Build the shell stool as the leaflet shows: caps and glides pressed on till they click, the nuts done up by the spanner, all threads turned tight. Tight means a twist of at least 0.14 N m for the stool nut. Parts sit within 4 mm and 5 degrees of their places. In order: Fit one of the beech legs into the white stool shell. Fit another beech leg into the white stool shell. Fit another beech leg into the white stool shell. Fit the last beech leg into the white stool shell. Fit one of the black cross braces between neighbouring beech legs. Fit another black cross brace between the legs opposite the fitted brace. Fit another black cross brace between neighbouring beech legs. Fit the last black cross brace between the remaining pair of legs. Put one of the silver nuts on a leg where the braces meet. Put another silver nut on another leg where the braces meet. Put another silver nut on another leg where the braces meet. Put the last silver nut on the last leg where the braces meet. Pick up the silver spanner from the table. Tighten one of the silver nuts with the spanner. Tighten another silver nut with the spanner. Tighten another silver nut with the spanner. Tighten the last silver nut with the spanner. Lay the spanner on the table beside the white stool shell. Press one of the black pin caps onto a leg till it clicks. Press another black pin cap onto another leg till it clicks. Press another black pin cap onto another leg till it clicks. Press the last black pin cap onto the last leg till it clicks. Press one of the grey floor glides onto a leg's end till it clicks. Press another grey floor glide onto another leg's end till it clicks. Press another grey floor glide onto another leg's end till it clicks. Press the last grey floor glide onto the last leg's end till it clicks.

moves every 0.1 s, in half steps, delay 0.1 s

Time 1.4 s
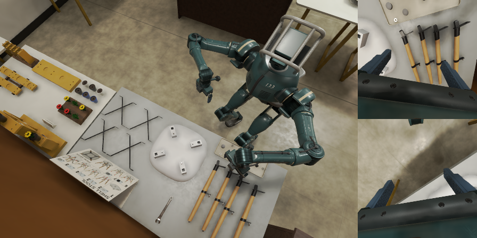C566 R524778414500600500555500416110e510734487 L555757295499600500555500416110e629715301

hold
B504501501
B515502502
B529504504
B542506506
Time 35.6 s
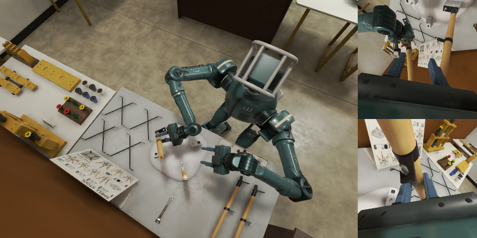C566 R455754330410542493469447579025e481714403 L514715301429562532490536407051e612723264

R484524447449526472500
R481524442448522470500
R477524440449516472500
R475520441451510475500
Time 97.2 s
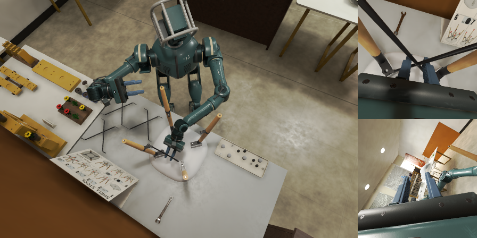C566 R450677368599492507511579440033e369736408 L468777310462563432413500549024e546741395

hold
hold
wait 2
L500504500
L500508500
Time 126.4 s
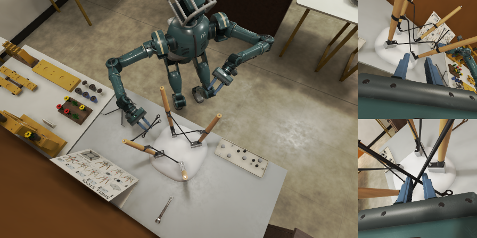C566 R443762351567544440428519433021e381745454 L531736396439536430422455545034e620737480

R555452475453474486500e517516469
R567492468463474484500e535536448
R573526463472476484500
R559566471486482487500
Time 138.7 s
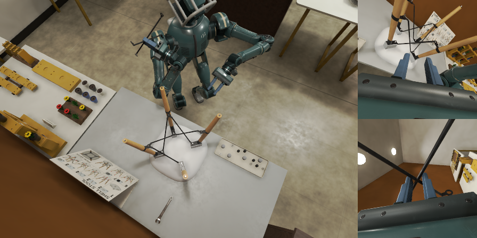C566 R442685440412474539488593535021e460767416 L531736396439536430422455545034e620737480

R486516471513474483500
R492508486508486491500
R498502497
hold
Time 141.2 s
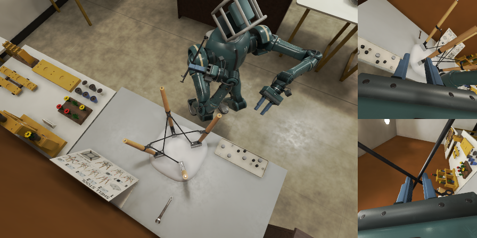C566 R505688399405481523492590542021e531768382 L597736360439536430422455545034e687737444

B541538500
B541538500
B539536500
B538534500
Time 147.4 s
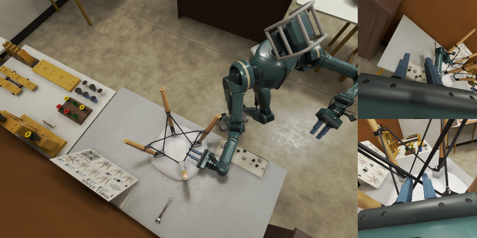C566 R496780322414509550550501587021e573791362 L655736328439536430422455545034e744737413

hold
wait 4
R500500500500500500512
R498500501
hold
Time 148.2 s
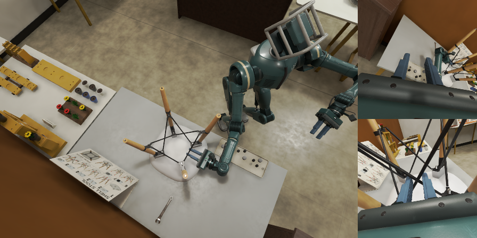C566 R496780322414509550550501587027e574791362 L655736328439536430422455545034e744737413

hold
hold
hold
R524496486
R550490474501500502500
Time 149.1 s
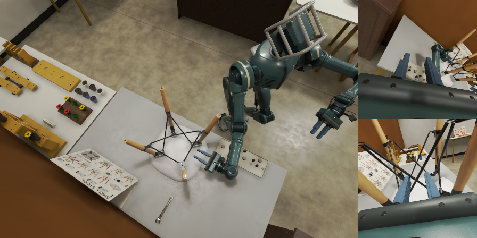C566 R509768319415490552553496585025e577789360 L655736328439536430422455545034e744737413

R544394521540518546500
R550398519541522548500
R557406516539526547500
R566416511536530546500
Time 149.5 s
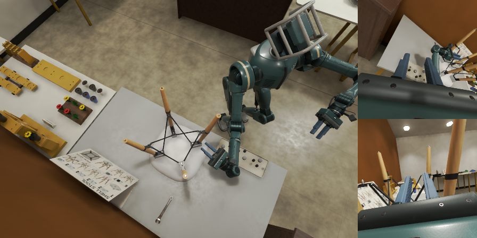C566 R521746323435447555568493573025e572793364 L655736328439536430422455545034e744737413

R576426507533534546500
R584440502529536546500
R591454498522540547500
R596464495518542547500
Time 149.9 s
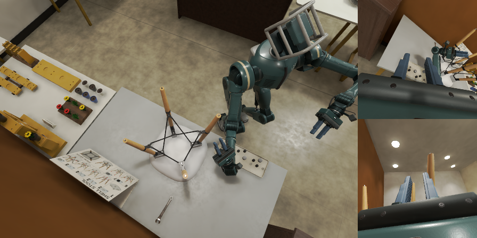C566 R540733323474419553586506551025e565795366 L655736328439536430422455545034e744737413

R602478492515544547500
R604490489510546545500
R603500487504546546500
R600510486502546547500
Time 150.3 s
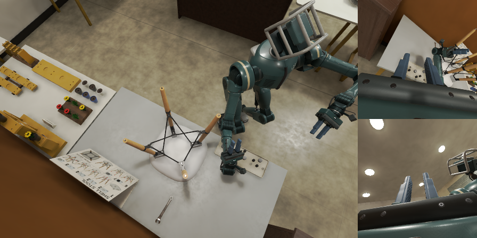C566 R562730321521415547591535521025e558795367 L655736328439536430422455545034e744737413

R598522485497546548500
R597530484495546547500
R591540485490544547500
R583548484486542547500
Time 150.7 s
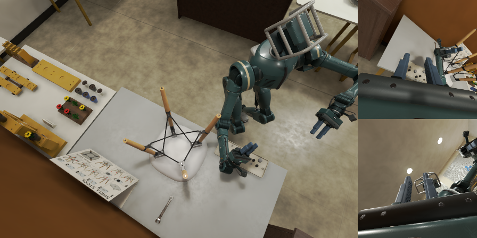C566 R584737317564432536576565490025e551795370 L655736328439536430422455545034e744737413

R576558484483542547500
R570564485480540549500
R561572486477538548500
R554576485471536546500
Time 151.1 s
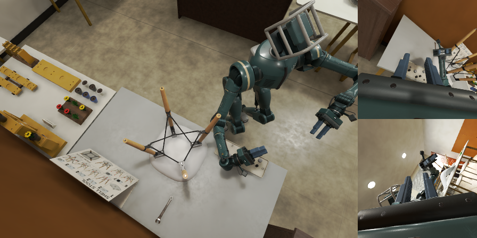C566 R599751314591464520541582460025e544795374 L655736328439536430422455545034e744737413

R548582486470532547500
R539584487468530548500
R531586487465528548500e476504523
R526586485462526547500
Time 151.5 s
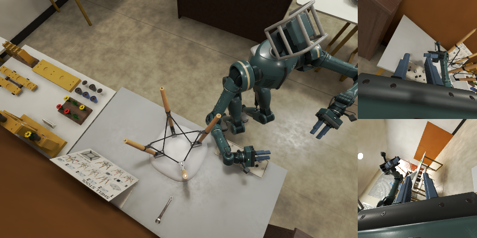C566 R608769311600503502499576435025e538796378 L655736328439536430422455545034e744737413

R522588485461522545500
R516588484459520544500
R512586484457516545500
R507584484457514545500
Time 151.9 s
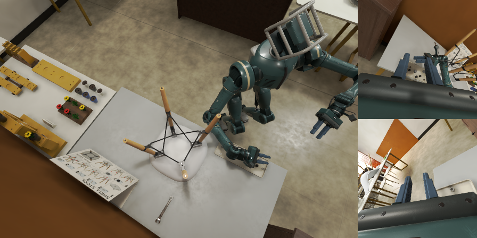C566 R612789308592533481466546418025e533796383 L655736328439536430422455545034e744737413

R503578485458512543500
R501570486460510539500e494506517
R499556487466508533500e498508513
R498540489475506526500e498506508
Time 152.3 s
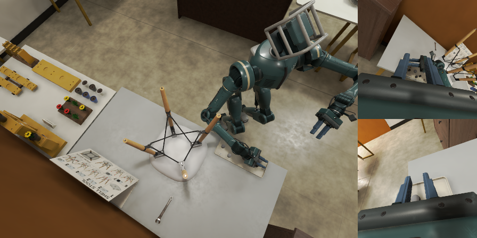C566 R613804305578550462452507413025e531797386 L655736328439536430422455545034e744737413

R499520494487502514500
hold
hold
R503512498
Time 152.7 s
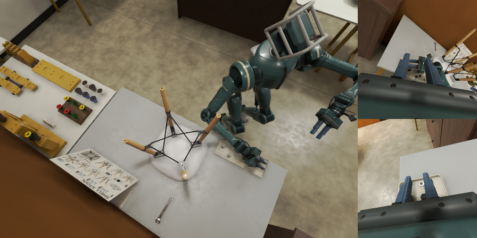C566 R613806304574553458451499413025e531797387 L655736328439536430422455545034e744737413

R506526494
R511538491
R513542490502502499500
R509534492
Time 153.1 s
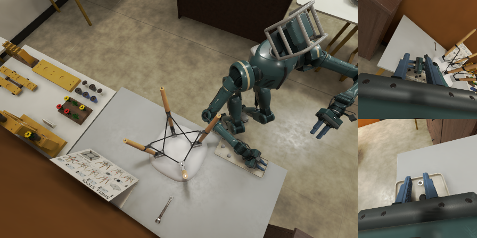C566 R615814302574553458450500413025e534799387 L655736328439536430422455545034e744737413

R506524494
R503512498
hold
R500500500
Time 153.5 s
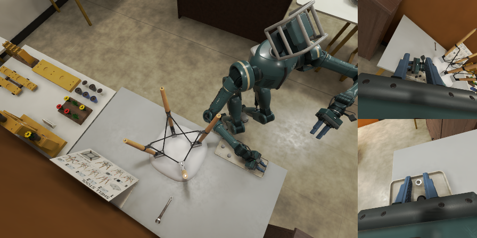C566 R616817301574553458450500413025e536800387 L655736328439536430422455545034e744737413

hold
R500500500500500500474
hold
hold
hold
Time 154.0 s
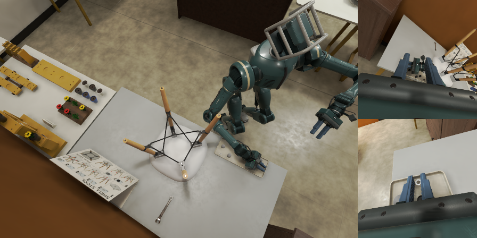C566 R616817301574553458450500413012e536800387 L655736328439536430422455545034e744737413

hold
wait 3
R500470500
R501444506
R511448535505498493500
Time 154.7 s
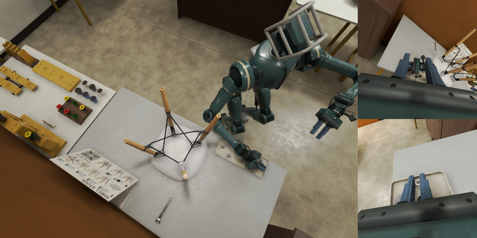C566 R616813301574552458450500413012e534799386 L655736328439536430422455545034e744737413

R524466567513494483500
R533472589518494478500e490516543
R534472600519492477500
R529476587516494479500
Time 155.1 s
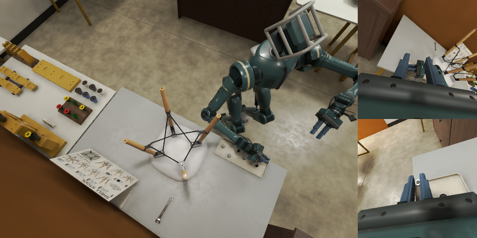C566 R621805317581547465454515413012e531801394 L655736328439536430422455545034e744737413

R523482565512494484500
R513490534507496492500
R504498511
hold
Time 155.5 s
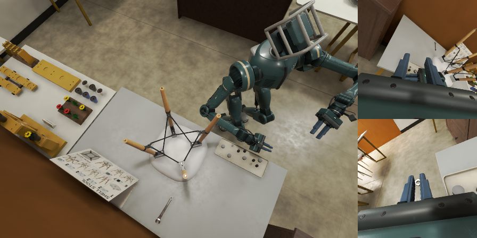C566 R625801329586541471459526413012e531802398 L655736328439536430422455545034e744737413

hold
hold
B497498500
B493493500
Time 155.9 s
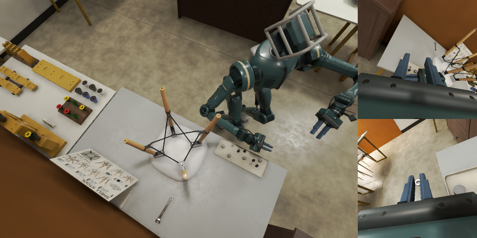C566 R625801329586541471459526413012e530802398 L654737329439536430422455545034e743737413

B487488499
B482483499
B478480499
B474476499
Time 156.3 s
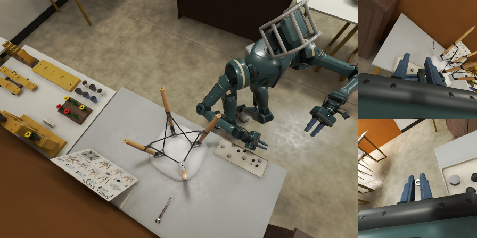C566 R616801334586541471459526413012e521802403 L645736333439536430423455545034e734737417

B470472499
B467469499
B464467499
B462466498
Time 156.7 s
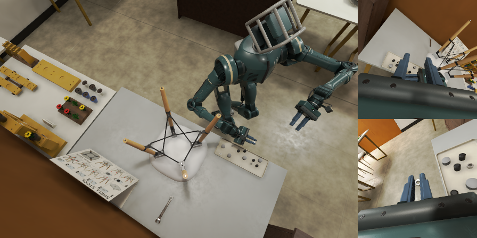C566 R598801343586541471458526413012e504802413 L627736342438536430423455545034e717737426

B461464498
B460463498
B460464499
B461464499
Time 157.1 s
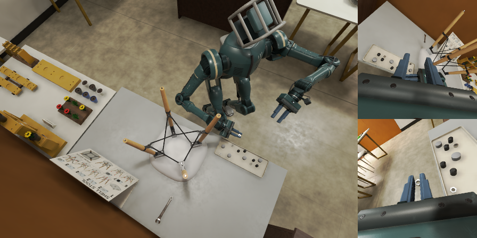C566 R576801355586541470458526413012e483802425 L606736354438536430423455545034e696737437

B463466499
B465468498
B468470498
B471473499
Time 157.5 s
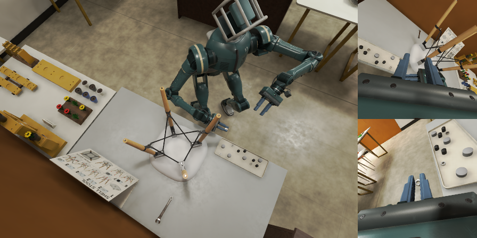C566 R557801366586541470457526413012e464802436 L587736364438536431423456546034e677737447

B475477499
B479481499
B484485499
B489490500
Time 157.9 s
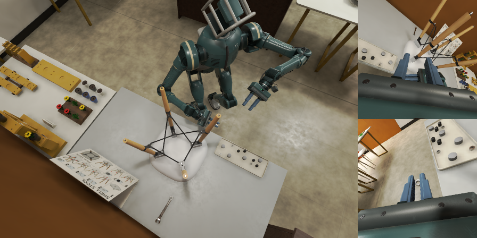C566 R545801372586541470457526413012e452802443 L575736371438536431423456546034e666737453

B494495500
hold
hold
R475502509498496501500
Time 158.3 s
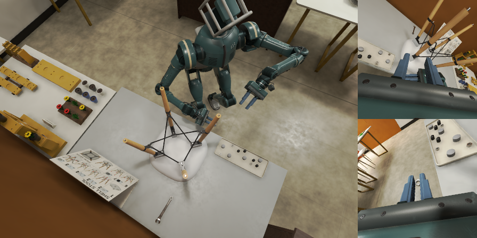C566 R544801373586541470457526413012e451802444 L573736372438536431423455546034e664737454

R448502523498490504500
R424502532494484506500
R406506538493480508500
R399508544492480509500e450466561
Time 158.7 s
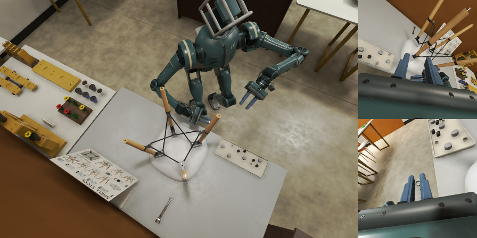C566 R528802379587544477466520408012e439795452 L573736372437536431423455546034e664737454

R397508545489480509500
R394510545489480509500
R392508541489482509500
R390502533491484508500
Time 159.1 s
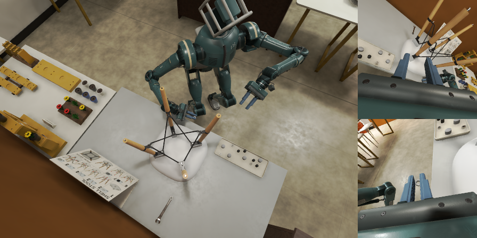C566 R505804389586548486478510403012e432789467 L573736372437536431423455546034e664737454

R388496523491486508500
R388490502493488508500
R390484485495492507500
R396478467500496507500
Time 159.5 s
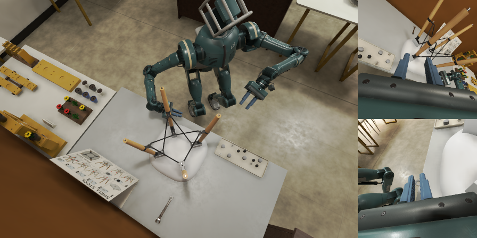C566 R481801390585552490486504401012e429785470 L573736372438536431423455546034e664737454

R401472453501498506500
R415462436500502504500
R431454424499504503500
R451446415497506499500
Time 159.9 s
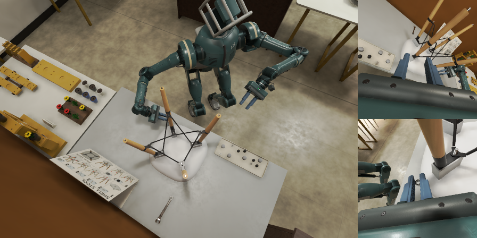C566 R462793377583555490486504401012e424775457 L573736372438536431423455546034e664737454

R473440412496510498500
R497450419495510496500
R518466432495508496500
R531492454496506498500
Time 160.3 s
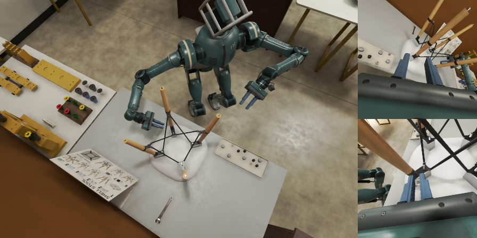C566 R460783360584552484480501402012e423764443 L573736372438536431423455546034e664737454

R538514478
R527516491
hold
hold
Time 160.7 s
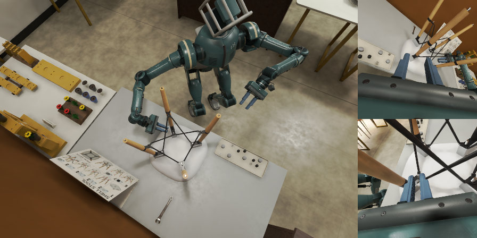C566 R466785357584552482479501402012e424764441 L573736372438536431423455546034e664737454

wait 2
R512508497
R526516497
R536522495
R541526495
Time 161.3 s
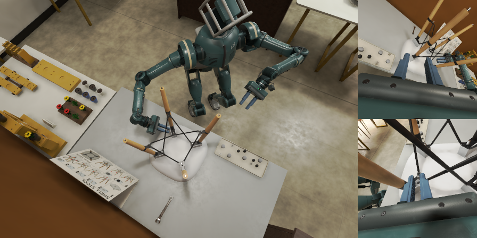C566 R469787357584552482479501402012e424765441 L573736372438536431423455546034e664737454

R534522494
R523518496
R512514497
R504516500
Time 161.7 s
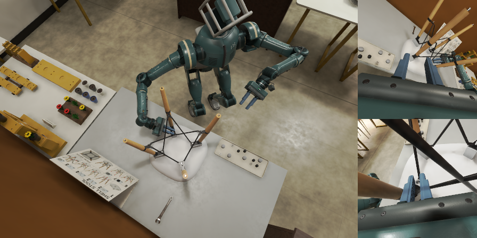C566 R476792356584552482479501402012e425768440 L573736372438536431423455546034e664737454

R500514500
R500514500
hold
hold
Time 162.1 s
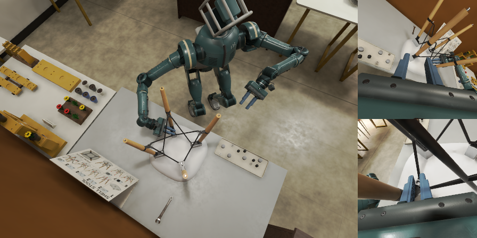C566 R476794355584552482479500402012e426769440 L573736372438536431423455546034e664737454

hold
R502500499500500500510
R502500499500500500506
hold
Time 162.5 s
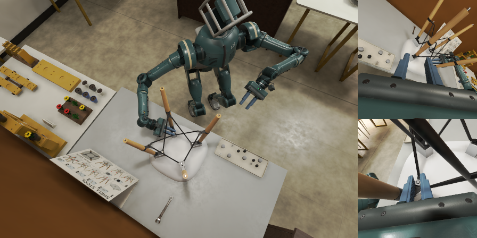C566 R476794355584552482479501402019e426769440 L573736372438536431423455546034e664737454

R500500500
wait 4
R479482503
R455464510500500500508
R439454519501502502500
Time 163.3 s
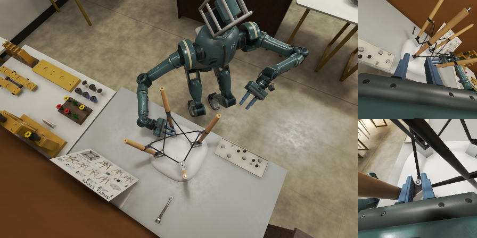C566 R473791356584552482479500402018e424767441 L573736372438536431423455546034e664737454

R438458529504504502500
R454484549506510503500e497532548
R473516569511516507500e507566572
R494546582516524512500
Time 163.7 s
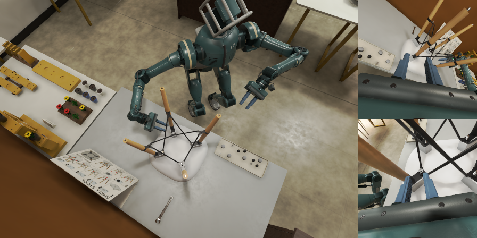C566 R462786364581555479473503404026e423772452 L573736372437536431423455546034e664737454

R516564588521530513500
R534572587523532512500
R548572583527532510500
R563566574530532508500
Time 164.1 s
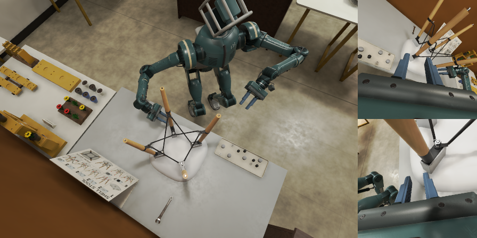C566 R466800383570566471451514414026e428782474 L573736372437536431423455546034e664737454

R579558565535534505500
R594540547540536502500
R608520528545536497500
R617500507547536494500
